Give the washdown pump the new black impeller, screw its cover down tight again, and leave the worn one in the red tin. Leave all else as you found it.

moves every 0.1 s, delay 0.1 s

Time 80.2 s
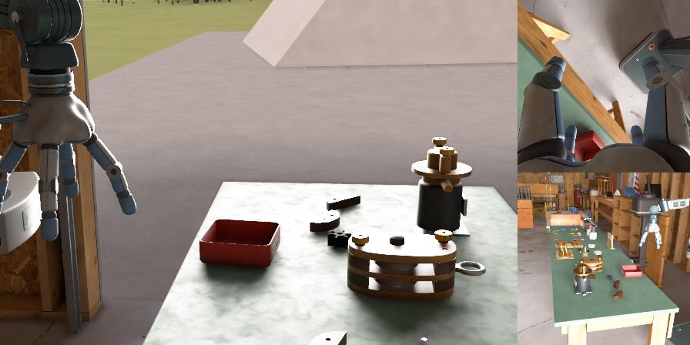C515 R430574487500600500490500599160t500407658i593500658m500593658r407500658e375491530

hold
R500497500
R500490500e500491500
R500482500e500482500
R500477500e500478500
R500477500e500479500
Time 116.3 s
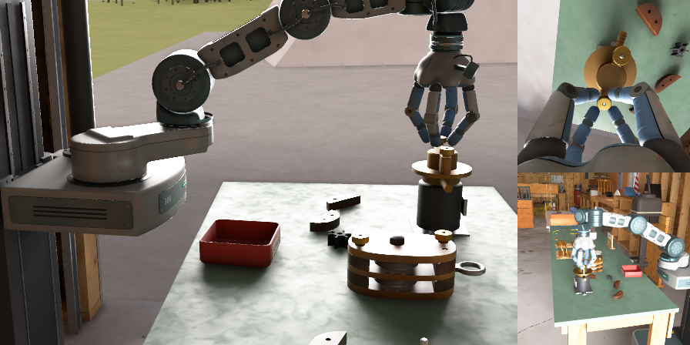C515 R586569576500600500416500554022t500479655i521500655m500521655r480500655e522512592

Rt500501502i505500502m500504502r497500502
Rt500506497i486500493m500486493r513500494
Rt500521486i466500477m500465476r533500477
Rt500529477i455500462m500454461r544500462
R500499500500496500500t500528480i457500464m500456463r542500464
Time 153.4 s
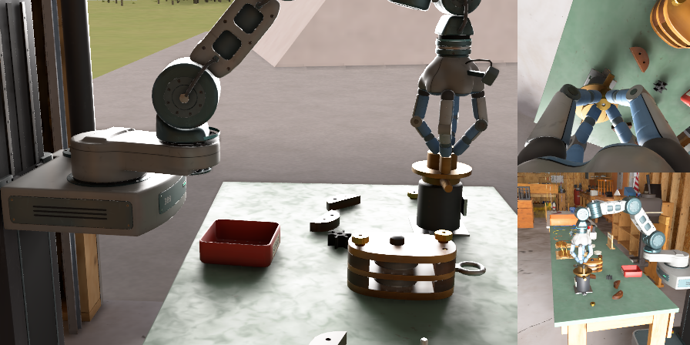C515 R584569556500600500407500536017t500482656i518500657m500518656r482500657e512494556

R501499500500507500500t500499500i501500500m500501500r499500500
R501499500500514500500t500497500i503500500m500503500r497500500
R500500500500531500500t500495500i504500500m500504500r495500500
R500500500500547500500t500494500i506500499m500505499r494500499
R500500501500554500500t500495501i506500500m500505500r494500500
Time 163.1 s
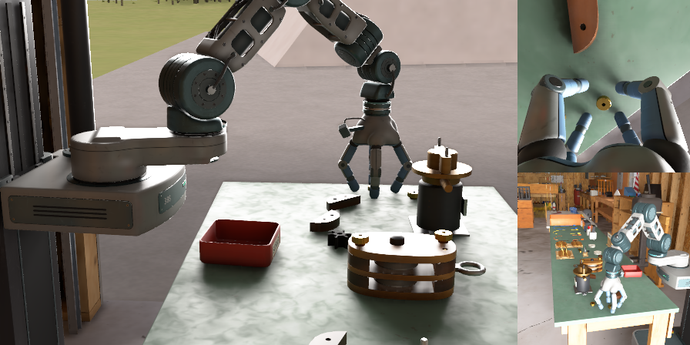C515 R564607624500600500513500599076t500450657i542500657m500545657r450500657e513498597

R499501501t500508501r508500501
Rt500507500m500503500
R499502501t500502499i495500499m500496499r502500499
Rt500505498i487500497m500487498r506500498
Rt500507498i482500496m500482497r511500497
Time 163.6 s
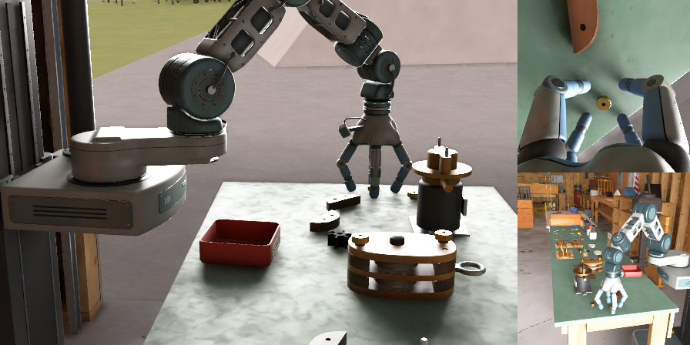C515 R563607624500600500513501599073t500456657i546500657m500548657r454500657e513498597

Ri485500497
Rt500506499m500489498r509500498
R501500499t500503500i500500501m500497500r504500500
Rt500493502i512500503m500510503r493500503
Rr492500503
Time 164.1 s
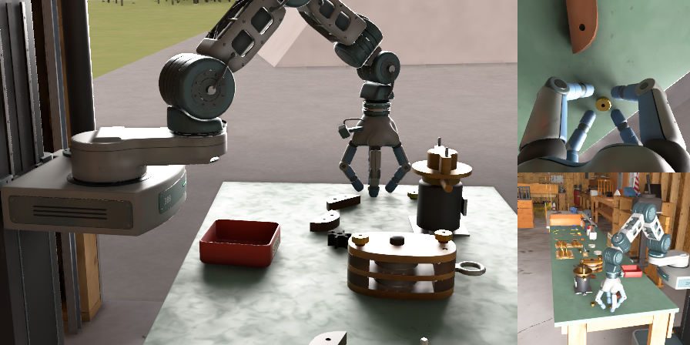C515 R564607624500600499513501599048t500465655i531500655m500531655r466500655e513498597

R500499500t500491502i510500502
R500497500t500495501m500507501r495500501
R500484500500501500500t500498501m500505501r496500501
R500467500500504500500t500501500m500502500r498500500
R499451500500508500500t500503500r500500501
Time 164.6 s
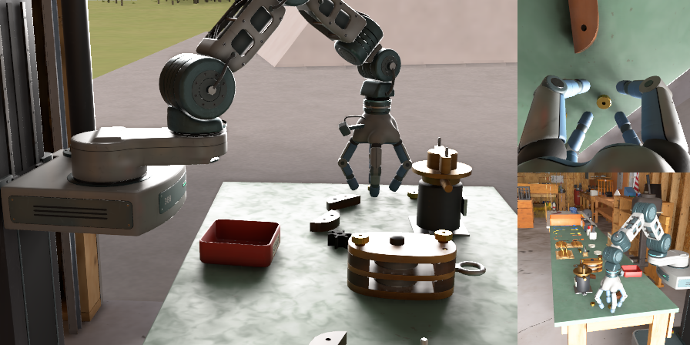C515 R564602624500600500514500599070t500455658i542500657m500543657r457500658e511495595

R500441500500512500500m500499500r501500500
R501436498500514500500
R502437494500514500500
R507445480500514501500
R513456465500514501500
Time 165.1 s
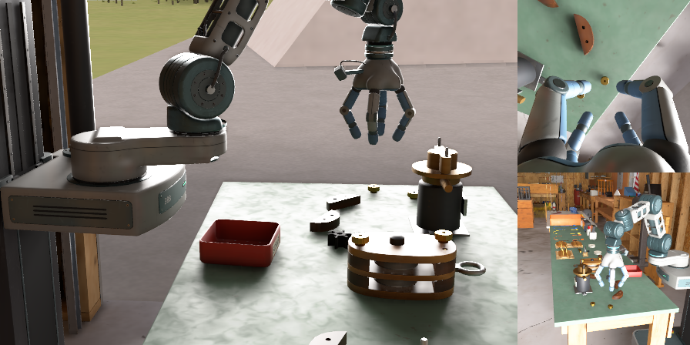C515 R564571622501600500536500593066t500458658i542500657m500543657r457500658e501487590

R519474450500514501500
R522488442500514500500
R523497439500514500500
R523500439500514500500
R523500439499514500500
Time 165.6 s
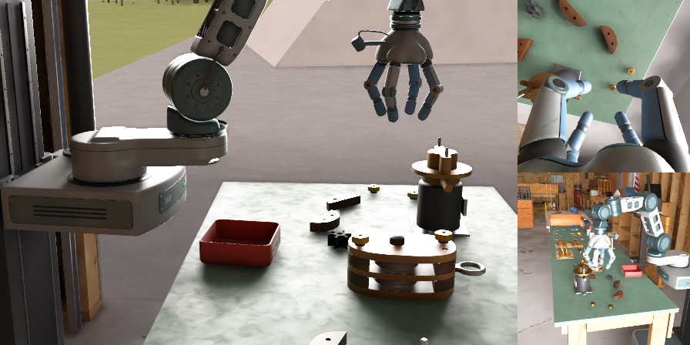C515 R575561594500600500559500581066t500458658i542500657m500543657r457500658e505488577

R522502441499514500500
R519511447500513500500
R516520456500512500500
R510527475
R503529492
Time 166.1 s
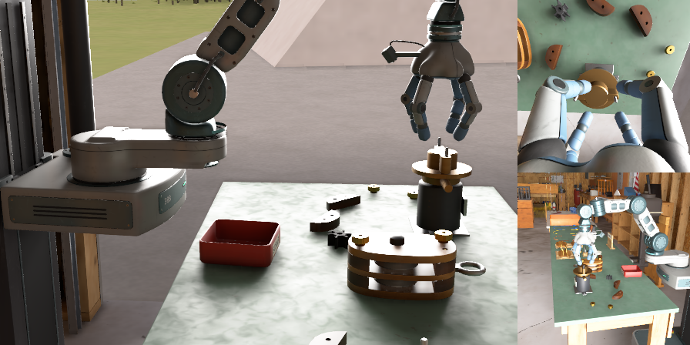C515 R584567566499600500576500565066t500458658i542500657m500543657r457500658e514493566

R500523500499500499500
R500514501
R500507500
hold
R499500500
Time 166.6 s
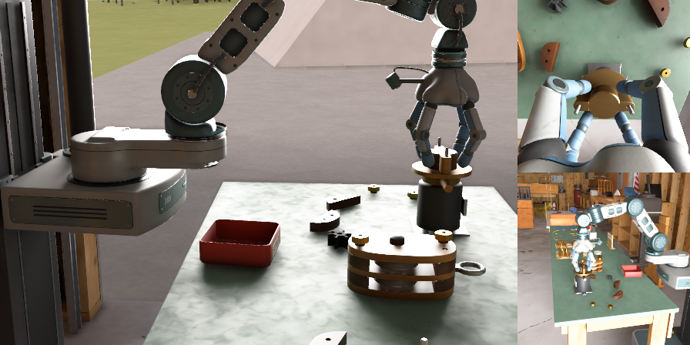C515 R585575566500600499576500565066t500458658i542500657m500543657r457500658e515494566

hold
Rt500506500i496500500m500495500r505500500
hold
Rt500506500i496500500m500495500r505500500
Rt500506500i496500500m500495500r505500500
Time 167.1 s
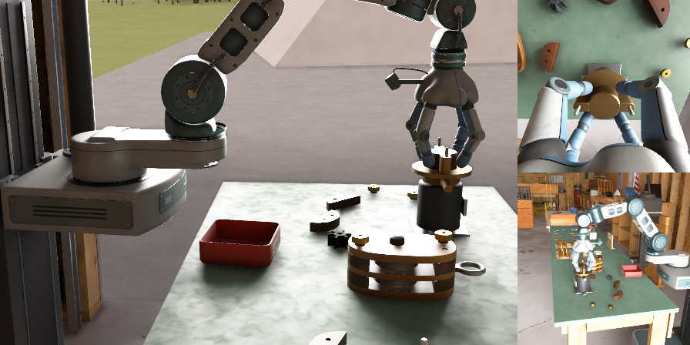C515 R585575566500600499576500565057t500463658i539500657m500539657r461500658e514494566

Rt500506500i496500500m500495500r505500500
Rt500501500i496500500m500495500r505500500
Ri496500500m500501500r506500500
Rt500506498i496500499m500495498r506500498
Rt500514495i485500495m500483494r517500494
Rt500521491i474500488m500472488r527500487
R500499501t500522490i470500486m500469486r530500485
R500493501
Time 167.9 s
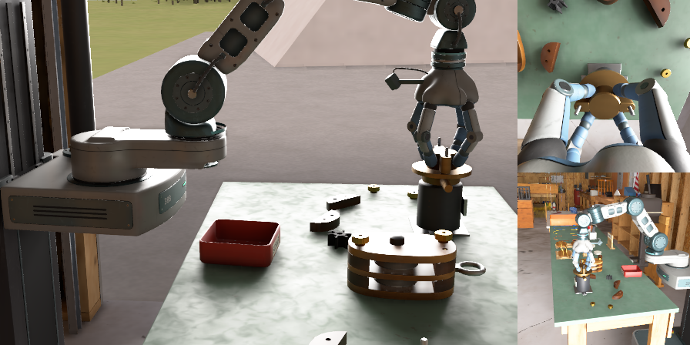C515 R585575566500600499576500565048t500468657i534500657m500535657r467500657e514494566

R500487501m500469486
R500482501
R500479501501500500500t500520492
R500472502
R496466505
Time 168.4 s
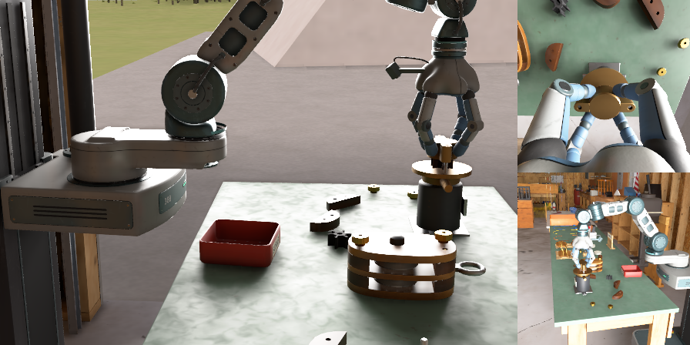C515 R585568566500600500576500564047t500468657i534500657m500535657r468500657e513493566

R482473520
R466484536
R457493543
R456496542
R457497541
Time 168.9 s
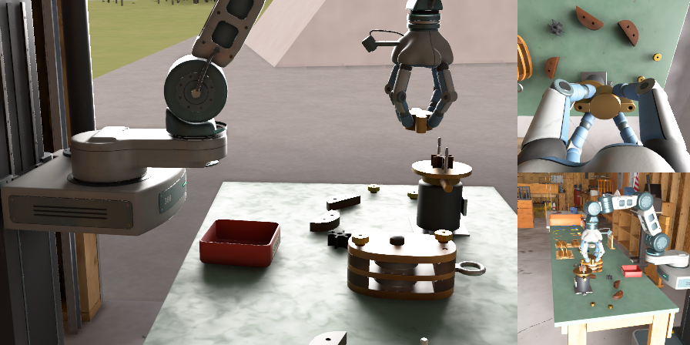C515 R571559581501600500576500565047t500468657i534500657m500535657r468500657e497483573

R457498542
R457498543500501501500
R457498543
R457499543e470496514
R457500543
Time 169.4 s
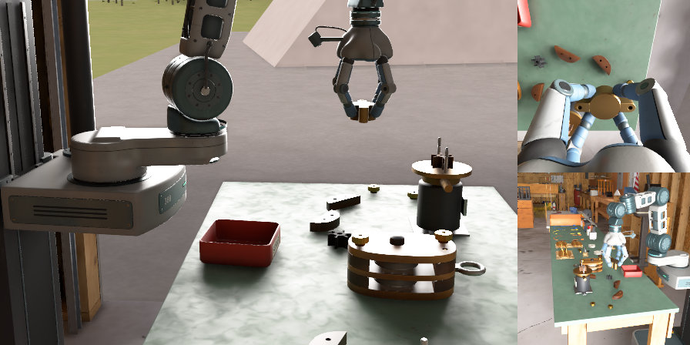C515 R548559604500600500577500564047t500468657i534500657m500535657r468500657e480479580

R458505542
R461514539
R469530530
R479545521
R490555510
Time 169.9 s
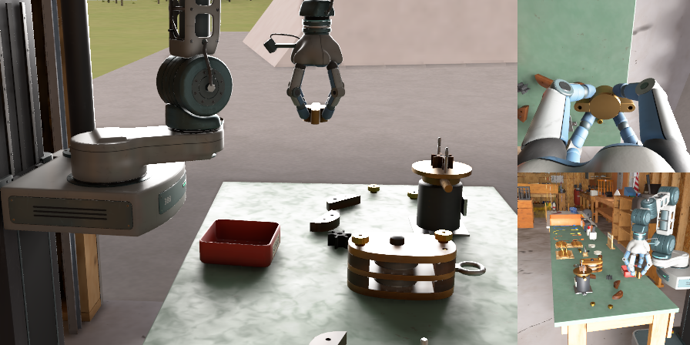C515 R528569624500600500577500564047t500468657i534500657m500535657r468500657e473478586

R497558502
R500556499
R500550499
R500538499
R500527499
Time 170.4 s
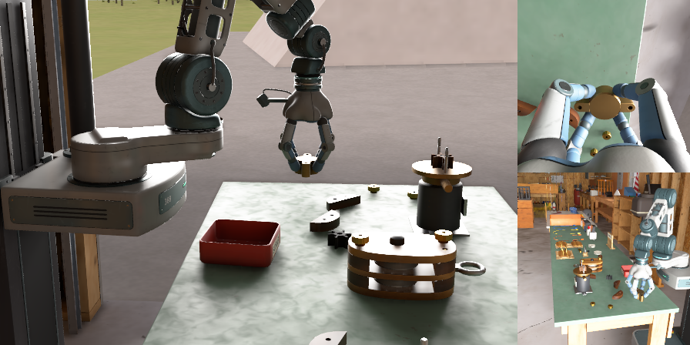C515 R526598625499600500577501564047t500468657i534500657m500535657r468500657e487482597

R501516499
R501509499
R501504499
hold
hold
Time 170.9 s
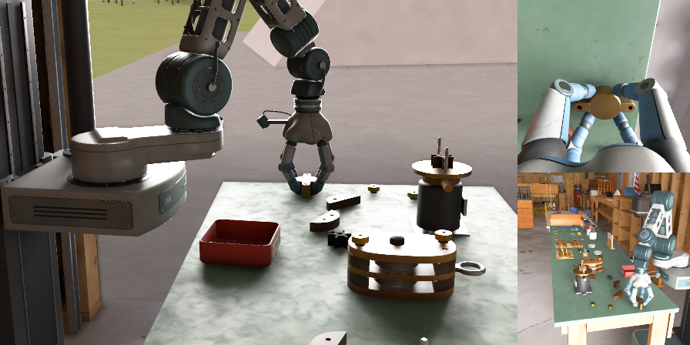C515 R527605625500600500577500564047t500468657i534500657m500534657r468500657e490483599

Rt500510496i484500494m501484494r515500494
Rt500501500i499500500m500500499r500500499
R500500500t500498500i502500500m500502500r498500500
Rt500496500i504500500m500504500r496500500
Rt500493500i506500500m500505500r494500500
Rt500493500i506500500m500505500r494500500
Rt500496500i502500500m500502500r496500500
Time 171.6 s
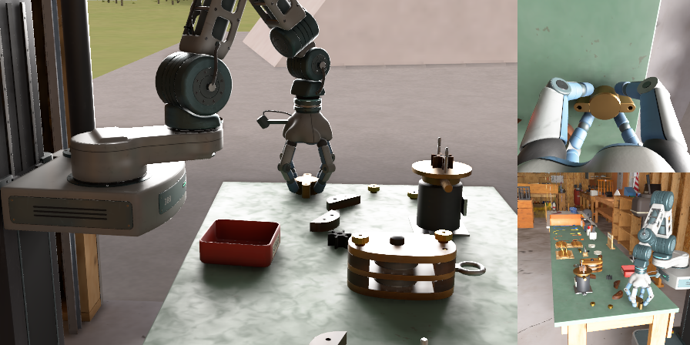C515 R527605625500600500577500564061t500461657i541500657m500540657r461500657e490483599

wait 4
R500499499
R500491499
R500477500
R500460500
R500447500
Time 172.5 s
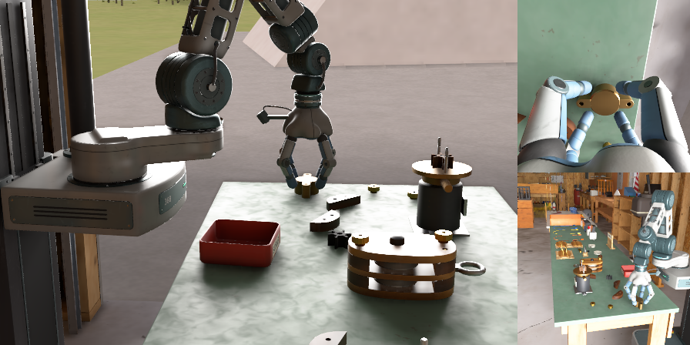C515 R527598625500600500577500564063t500459657i541500657m500541657r459500657e484481594

R501441499
R502439498
R509443491
R520451480
R532465469
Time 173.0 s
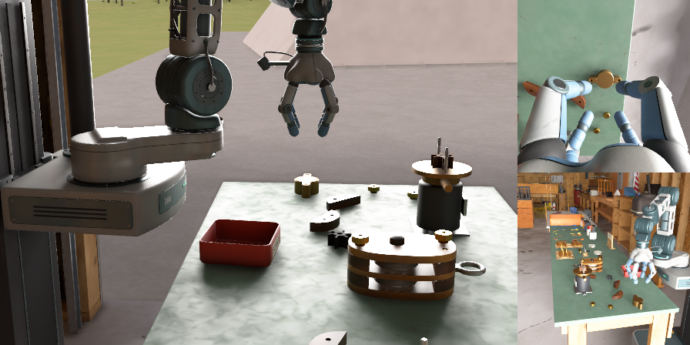C515 R529568623500600500577499564063t500459657i541500657m500541657r459500657e473478584

R540482461
R543494457
R544498455
R544500455
R544500456
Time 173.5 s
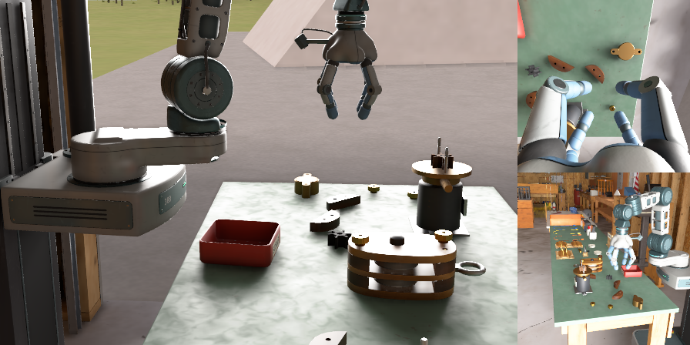C515 R550560601499600500577500564063t500459657i541500657m500541657r459500657e486480578

R544500456
R544500456
R543501457
R542501458
R537501463
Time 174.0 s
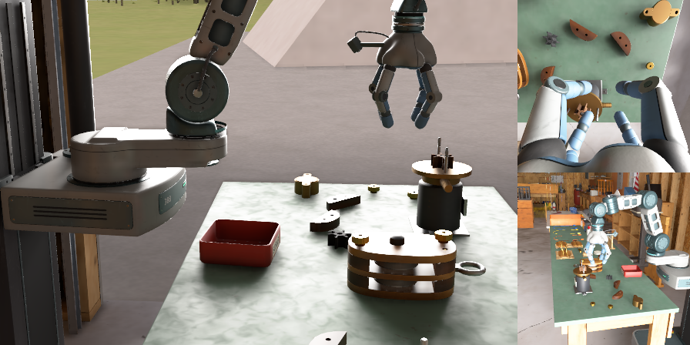C515 R573561577499600500577501564063t500459657i541500657m500541657r459500657e505487570

R528501472
R518503482
R510506490
R505506496
hold
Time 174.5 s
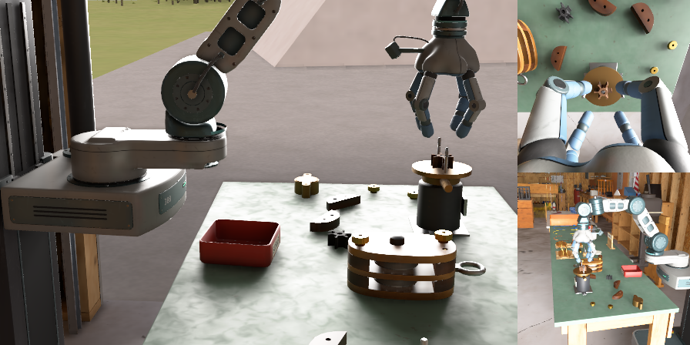C515 R585563566499600500577500564063t500459657i541500657m500541657r459500657e513493566

hold
hold
R500500500
R500507500
R500518500
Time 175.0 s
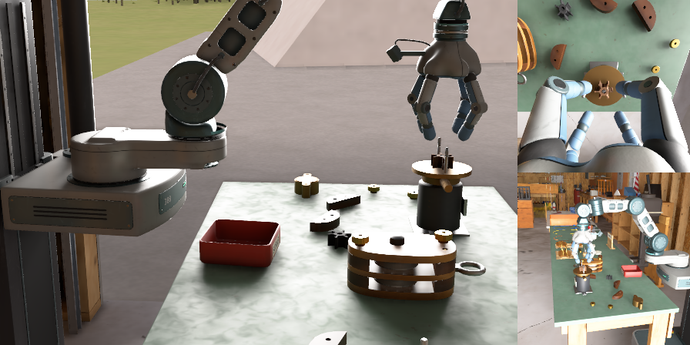C515 R585563566500600500577500564063t500459657i541500657m500541657r459500657e513493566

R500525500
R500525500
R500520499
R500514499
R500508500
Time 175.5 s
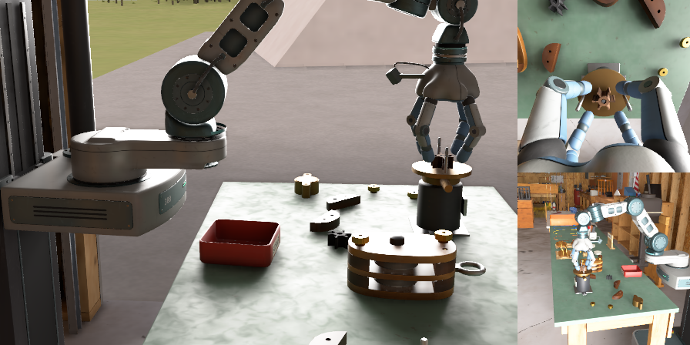C515 R585575566499600500577500564063t500459657i541500657m500541657r459500657e515494566

hold
hold
hold
Rt500504500i496500500m500495500r505500500
hold
Rt500504500i496500500
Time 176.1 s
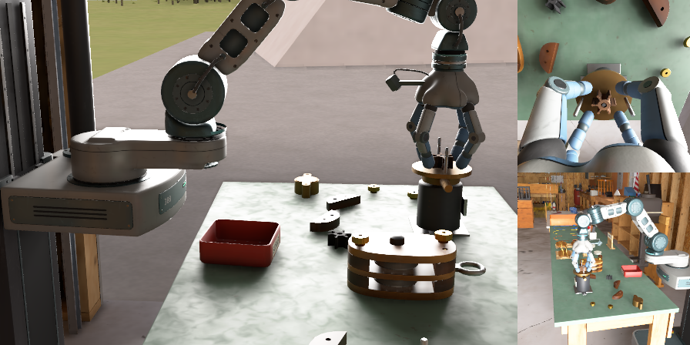C515 R585576566500600500577500564057t500462657i538500657m500538657r462500657e515494566

Rt500504500i496500500m500496500r505500500
Rt500504500i496500500m500496500r504500500
Rt500504500i496500500m500496500r504500500
Rt500504500i496500500m500496500r504500500
Rt500504500i496500500m500496500r504500500
Rt500504500i496500500m500496500r504500500
Rt500504500i496500500m500496500r504500500
